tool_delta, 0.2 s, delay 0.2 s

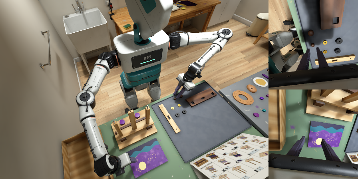R -98 809 78, 25 96 11, 88 -28 39, 66. L 259 838 535, -28 95 -13, 40 0 -91, 26. Base. Camera 906, -7 81 59, 100 8 0

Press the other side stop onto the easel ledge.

R500500500500500500500 L507500525501500500500 B500500500
